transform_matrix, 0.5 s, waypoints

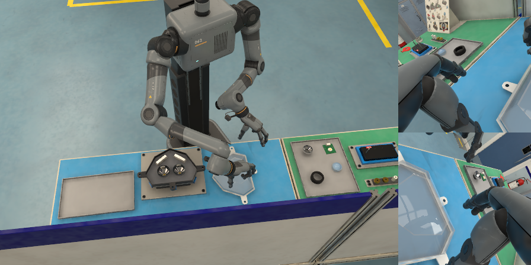R 632 -148 971, 25 7 -96, -11 99 4, 96, tips 17 -12 122, 29 105 124, 6 105 124, -13 41 66. L 492 7 970, 25 -14 -96, -78 -62 -11, 96, tips 17 11 122, 29 -105 124, 6 -105 124, -13 -40 67. Base. Camera 1148 -624 2322, -50 27 -82, 50 87 -2
right matrix: -0.961 -0.110 0.253 0.632 -0.095 0.993 0.068 -0.148 -0.259 0.041 -0.965 0.971; gripper: 0.096; thumb: 0.017 -0.012 0.122; index: 0.029 0.105 0.124; middle: 0.006 0.105 0.124; ring: -0.013 0.041 0.066
left matrix: 0.580 -0.776 0.248 0.492 -0.771 -0.621 -0.139 0.007 0.262 -0.111 -0.959 0.970; gripper: 0.096; thumb: 0.017 0.011 0.122; index: 0.029 -0.105 0.124; middle: 0.006 -0.105 0.124; ring: -0.013 -0.040 0.067
base: 0.000 0.000 0.000

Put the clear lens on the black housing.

right matrix: -0.964 -0.109 0.242 0.659 -0.096 0.993 0.064 -0.122 -0.247 0.038 -0.968 0.929; thumb: 0.017 -0.011 0.122; middle: 0.006 0.106 0.124
left matrix: 0.651 -0.742 0.160 0.489 -0.713 -0.670 -0.207 -0.057 0.261 0.021 -0.965 0.927; thumb: 0.017 0.012 0.122; middle: 0.006 -0.106 0.124; ring: -0.013 -0.040 0.066
